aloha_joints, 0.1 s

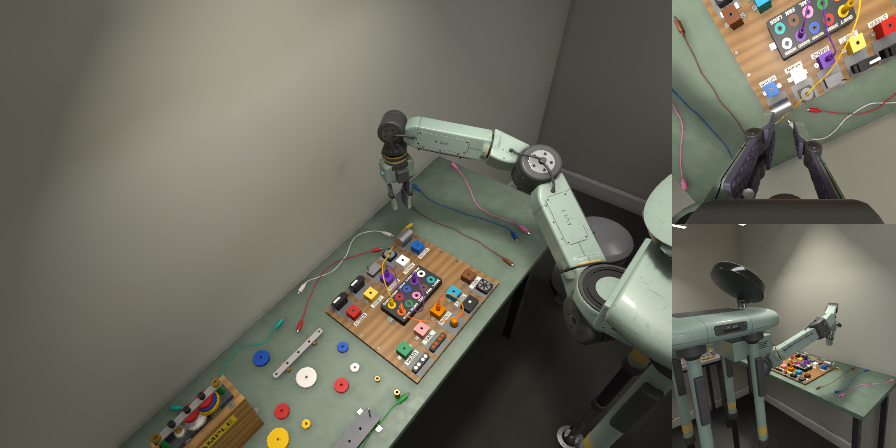R joints 40 117 -92 65 -58 103 56, 796 -31 195, -11 6 -99, 47 88 0, 24. Torso joints 583. Base. Camera 209 680 1129, 53 -42 -73, -72 -68 -14
[0.694, 2.047, -1.610, 1.137, -1.010, 1.804, 0.984, 0.20, 0.583, 0.000, 0.000, 0.000]

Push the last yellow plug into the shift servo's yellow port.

[0.733, 2.046, -1.652, 1.133, -1.022, 1.718, 1.329, 0.20, 0.582, 0.000, 0.000, 0.000]
